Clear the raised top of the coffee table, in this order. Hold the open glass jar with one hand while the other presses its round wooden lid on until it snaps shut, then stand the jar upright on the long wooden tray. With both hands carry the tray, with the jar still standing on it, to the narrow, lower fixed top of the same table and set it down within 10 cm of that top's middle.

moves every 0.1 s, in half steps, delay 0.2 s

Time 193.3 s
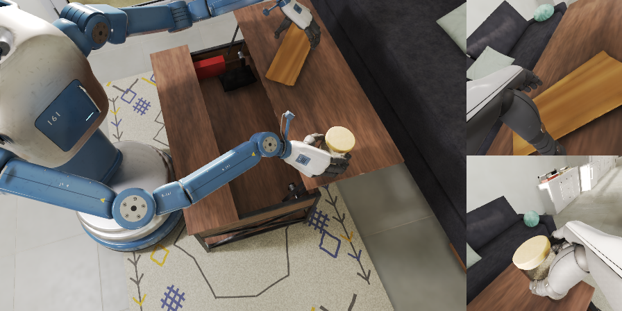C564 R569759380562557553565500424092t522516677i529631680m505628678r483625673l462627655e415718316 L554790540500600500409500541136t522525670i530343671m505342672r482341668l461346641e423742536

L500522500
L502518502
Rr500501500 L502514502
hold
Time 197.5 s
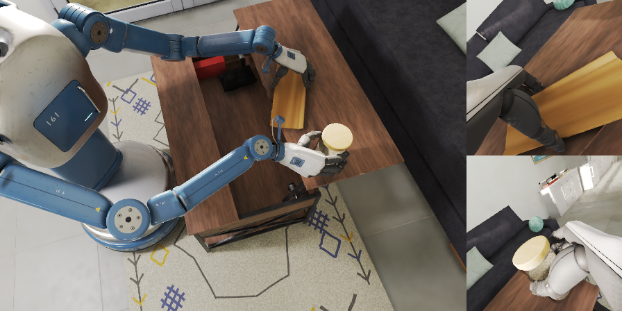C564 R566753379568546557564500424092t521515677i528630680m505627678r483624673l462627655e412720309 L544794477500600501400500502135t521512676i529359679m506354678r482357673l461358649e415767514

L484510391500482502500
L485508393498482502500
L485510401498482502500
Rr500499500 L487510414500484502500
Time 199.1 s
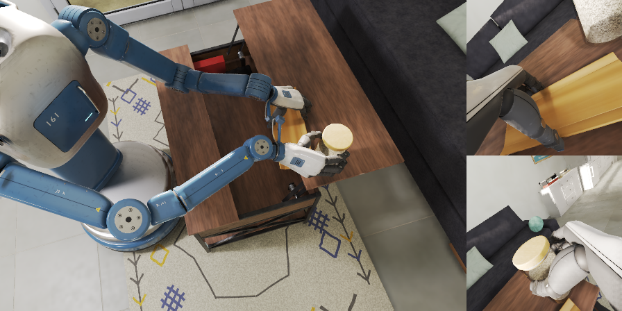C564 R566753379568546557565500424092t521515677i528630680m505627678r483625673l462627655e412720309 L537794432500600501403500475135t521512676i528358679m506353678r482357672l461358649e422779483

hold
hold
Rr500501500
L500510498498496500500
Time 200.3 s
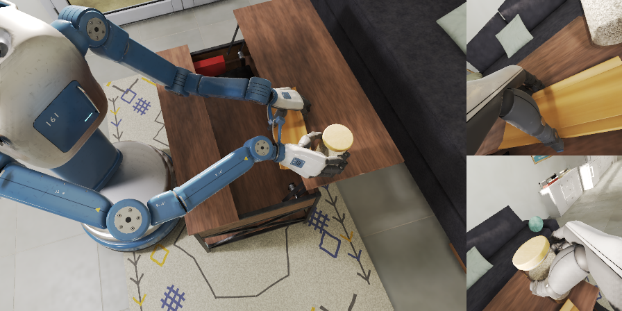C564 R566753378568546557565500424092t521515677i528630680m505627678r483624673l462627655e412720309 L537794431501600500406501466136t520512676i530356678m507351678r483355672l461358649e423780478

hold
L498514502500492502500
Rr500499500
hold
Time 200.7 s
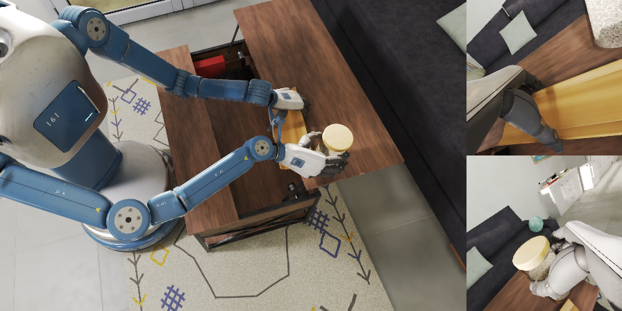C564 R566753378568546557565500424092t521515677i528630680m504627678r483625673l462627655e412720309 L537794431501600500408501462136t519513676i530356678m507350678r484353671l461358649e423780476

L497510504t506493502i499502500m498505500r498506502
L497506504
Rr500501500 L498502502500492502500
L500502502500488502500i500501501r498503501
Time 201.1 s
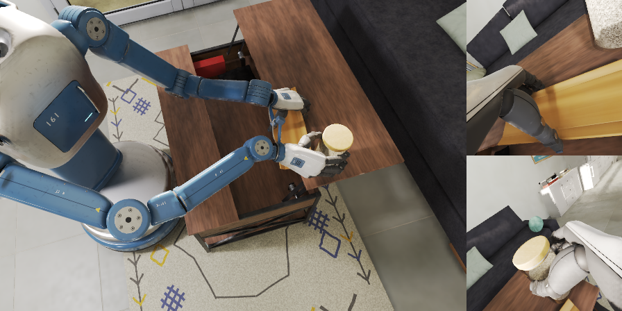C564 R566753378568546557565500424092t521515677i528630680m504627678r483624673l462627655e412720309 L537794430501600501408501461136t519513676i530356678m507350678r483354672l461358649e423780476

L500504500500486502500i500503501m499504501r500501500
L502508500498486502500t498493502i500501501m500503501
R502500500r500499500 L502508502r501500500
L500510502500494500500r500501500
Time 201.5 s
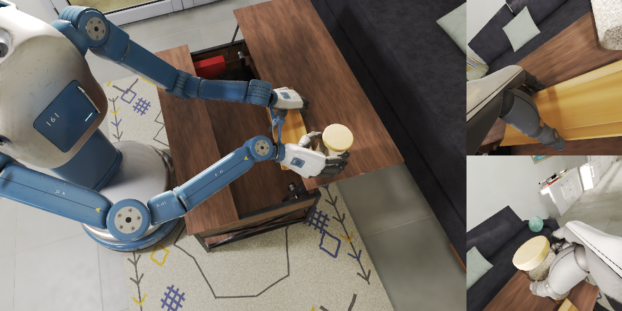C564 R566753378568546557565500424092t521515677i528630680m504627678r483625673l462627655e412720309 L537793431500600500410500456134t523510677i529357679m505352677r481357673l461358649e423780474

hold
hold
Rr500501500
Lt501499500i500497499m500501500r500499500l500499500
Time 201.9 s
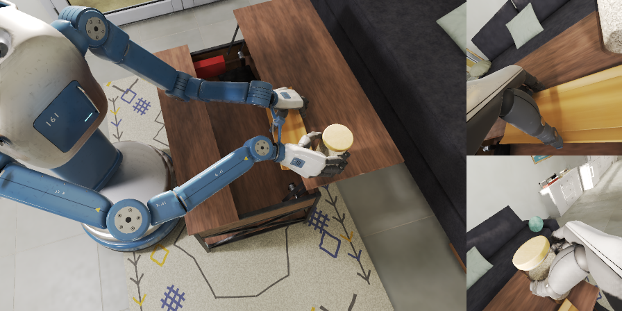C564 R566753378568546557565500424092t521515677i528630680m504627678r483624673l462627655e412720309 L537792431500600500412500453130t520507678i530359679m506353678r482357673l461358649e424780473

Lt501507498i500493498m500496498r500492498l499493496
Lt501516493i500484493m500493496r500485495l501493496
Rr500499500 Lt501518492i500484492m500493496r501489497l500487492
Lt500517492m500492496r500490496
Lt500506497l499494496
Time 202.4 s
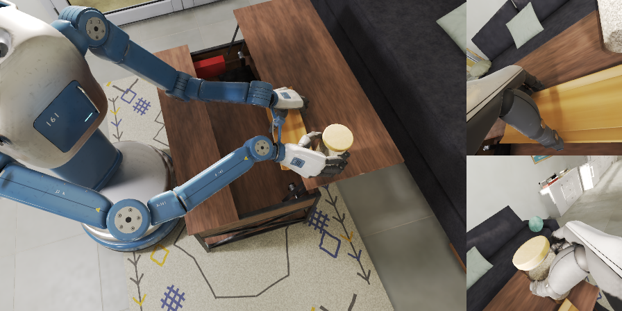C564 R566753378568546557565500424092t521515677i528630680m504627678r483625673l462627655e412720309 L537793431500600500412500452136t521514676i529353677m506349676r482350671l461355647e424780473

Lr500497498l499497498
Rr500501500 Lt500498501
hold
hold
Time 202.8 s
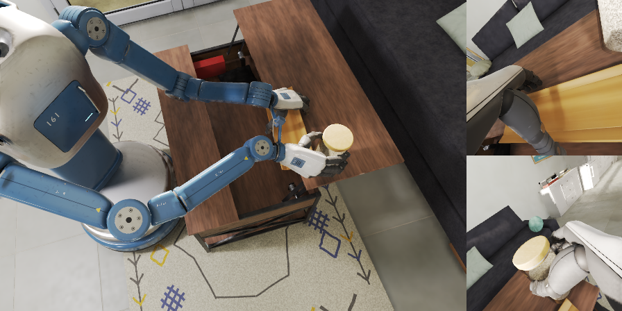C564 R566753378568546557565500424092t521515677i528630680m504627678r483624673l462627655e412720309 L537793431500600500412500452136t521528669i530342671m506341672r482340667l461345641e423781473

L502504500500504502500
Rr500499500 L500504500500510502500
L500502498500518500500
L498502498500524500500
L496502497500528500500e501492537
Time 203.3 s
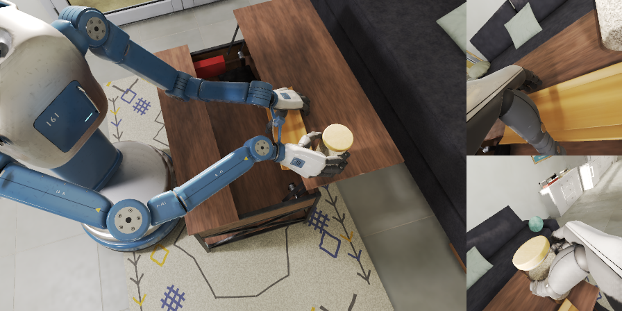C564 R566753378568546557565500424092t521515677i528630680m504627678r483625673l462627655e412720309 L536793431500600500411500454136t521526669i530342671m506341672r482340667l460344640e423780474

Rt504525498r500501500 L496502497500530500500
L496504497498528500500
L498506498498522500500
L500512498498514500500
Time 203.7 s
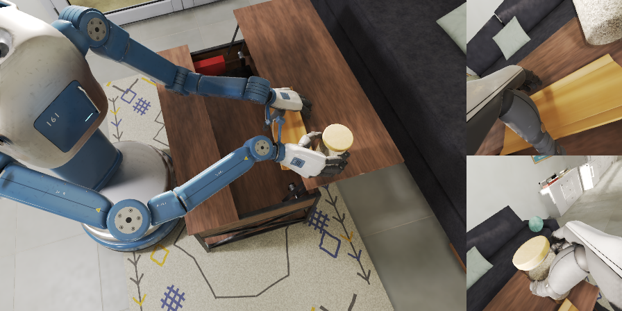C564 R566753378568546557565500424092t521515677i528630680m504627678r483624673l462627655e412720309 L536793430500600501405500470136t521526669i530342671m506341672r482340667l460344640e422779481

Rt504525497r500499500 L502516498
L502516502
hold
L502506500
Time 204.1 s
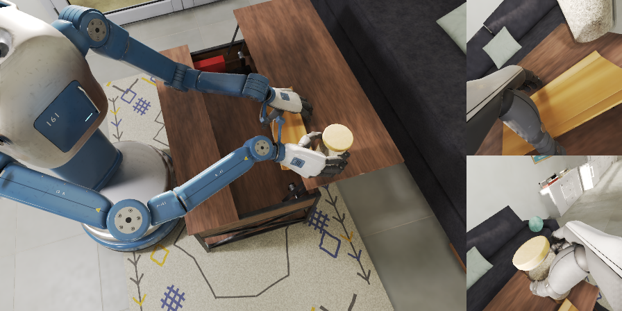C564 R566753378568546557565500424092t520515677i528630680m504627678r483625673l462627655e412720309 L535794429500600500401500484136t521526669i530342671m506341672r482340667l460344640e421779485

Rr500501500
hold
Lt500495503i500502502m500503502r500503502l500511507
Lt500494503i500504503m500505503r500504503l500512508
Rr500499500 Lt500494503i500505503r500504503l500509506
